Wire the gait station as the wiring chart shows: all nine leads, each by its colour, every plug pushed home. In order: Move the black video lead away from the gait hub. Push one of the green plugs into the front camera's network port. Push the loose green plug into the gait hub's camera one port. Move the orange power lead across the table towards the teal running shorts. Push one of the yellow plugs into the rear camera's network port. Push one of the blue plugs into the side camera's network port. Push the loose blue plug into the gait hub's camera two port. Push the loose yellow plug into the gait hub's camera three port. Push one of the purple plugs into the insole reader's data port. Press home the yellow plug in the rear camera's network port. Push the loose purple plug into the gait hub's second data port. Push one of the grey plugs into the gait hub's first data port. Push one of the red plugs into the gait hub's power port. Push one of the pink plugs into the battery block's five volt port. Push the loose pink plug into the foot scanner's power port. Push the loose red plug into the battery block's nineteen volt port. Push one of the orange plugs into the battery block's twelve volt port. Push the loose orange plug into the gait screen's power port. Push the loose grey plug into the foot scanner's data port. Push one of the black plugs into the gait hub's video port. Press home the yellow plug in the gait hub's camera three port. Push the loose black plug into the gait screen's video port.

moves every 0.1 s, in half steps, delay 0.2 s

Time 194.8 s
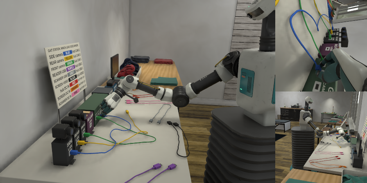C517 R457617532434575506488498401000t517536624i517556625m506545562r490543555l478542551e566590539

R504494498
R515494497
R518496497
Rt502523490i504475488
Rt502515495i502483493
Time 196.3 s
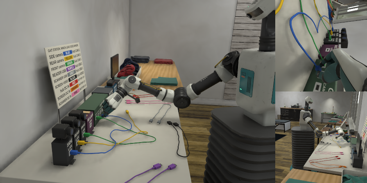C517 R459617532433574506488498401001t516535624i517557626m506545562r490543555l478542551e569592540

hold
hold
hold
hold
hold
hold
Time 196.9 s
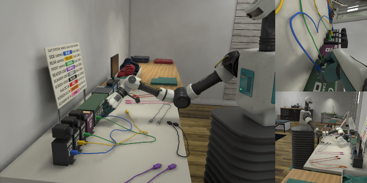C517 R459617532433574506488498401001t516535624i517557626m506545562r490543555l478542551e569592540

hold
hold
R502494501494510499500
R502494501489518496500
R501494503485522494500
R496494502487520495500
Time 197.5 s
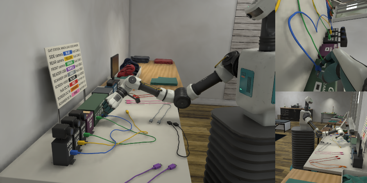C517 R459617532434575507483495402001t516535624i517557626m506545562r490543555l478542551e569592540

R495494501492512498500
R494496499498504499500
hold
hold
hold
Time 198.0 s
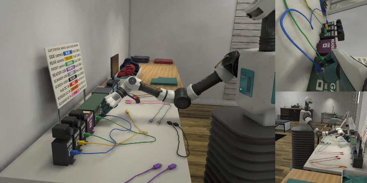C517 R457617533438578509472488405002t516534624i517557626m506545562r490543555l478542551e569592539

hold
hold
hold
hold
hold
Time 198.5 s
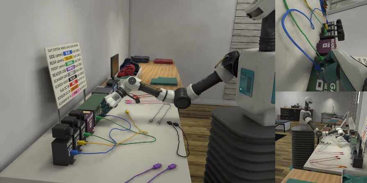C517 R457617533438578509472489405002t516534624i517557626m506545562r490543555l478542551e569593539

hold
hold
hold
hold
hold
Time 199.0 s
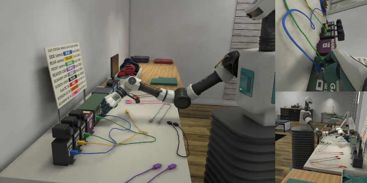C517 R457617533438578509472489405002t516534624i517557626m506545562r490543555l478542551e569593539

hold
hold
hold
hold
hold
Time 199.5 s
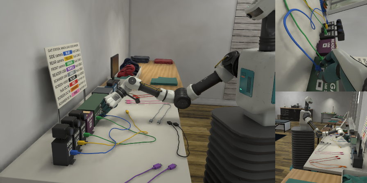C517 R457617533438578509472489405002t516535624i517557626m506545562r490543555l478542551e569593539

hold
hold
R499492497
R495490497
R490492497
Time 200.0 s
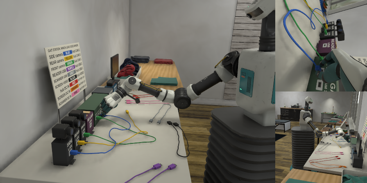C517 R457617533438578509472489405002t516534624i517558626m506545562r490543555l478542551e569593539

R489496499t502515495i502485494
Rt500518493i502482492
R497496501t500521492i503479490
Rt499523490i503477489
Rt500525489i505476488
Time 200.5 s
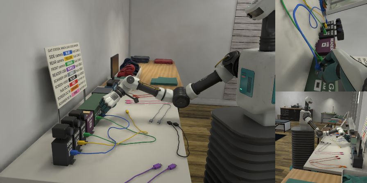C517 R455616532438578508472488405000t519537624i516555625m506545562r490543555l478542551e567591538

Rt499527487i505474486
Ri505473485
R507496499
R518496497i506471485
R519498495t498526488i506471485
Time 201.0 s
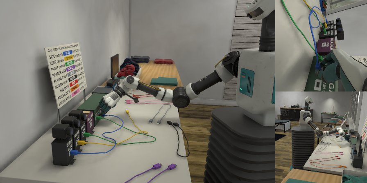C517 R456616533438578509472489405000t520537624i516556625m506545562r490543555l478542551e567591539

Rt498519493i504479491
Rt498511496i503486494
hold
hold
R503494499t502513496i502487495
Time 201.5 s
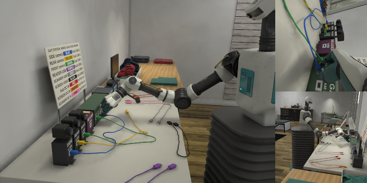C517 R458616532438578509472489405000t515536624i516556625m506545562r490543555l478542551e569593539

hold
hold
hold
hold
hold
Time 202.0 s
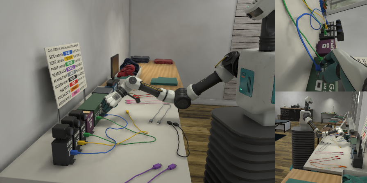C517 R458616532438578509472488405001t514535624i518556625m506545562r490543555l478542551e569593540

Rt503514495
hold
hold
Rt504513496
hold
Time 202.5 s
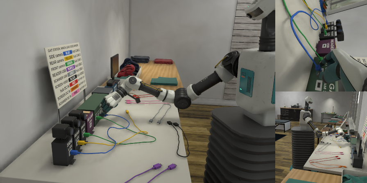C517 R458616532438578509472489405000t515535624i518556625m506545562r490543555l478542551e569593540

hold
hold
hold
hold
hold
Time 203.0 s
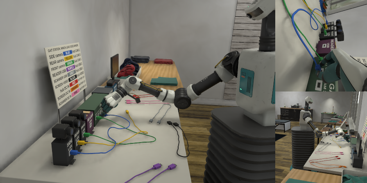C517 R458616532438578509472489405001t517535624i518556625m506545562r490543555l478542551e569593540

hold
R501500498497494505500
R499504497497488510500
R497504498t502515495i501485495
R495498497t501514495i500487495
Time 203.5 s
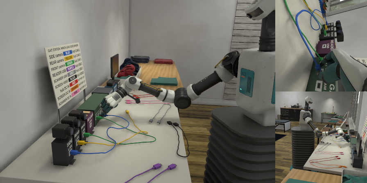C517 R457617532435576505477486404001t517535624i518556625m506545562r490543555l478542551e570592541

R498496496499498502500
hold
hold
hold
hold
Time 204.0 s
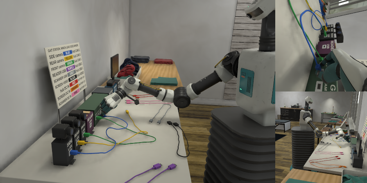C517 R456617532434575503479485403000t517535624i516557625m506545562r490543555l478542551e569592541

hold
R503496499507492499500
R504496498513484501500
R502494497516480500500
R501494498516480500500
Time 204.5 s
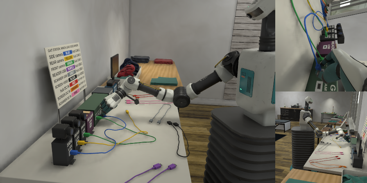C517 R456617532434575503482489402000t517536624i516557625m506545562r490543555l478542551e568591540

Rt500514495i503485494
R503496499504496500500t499513496i502486495
hold
hold
hold
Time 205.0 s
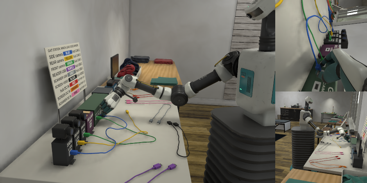C517 R456617532433575503493498400000t517535624i516557625m506545562r490543555l478542551e565588539

hold
hold
hold
R501494498
hold
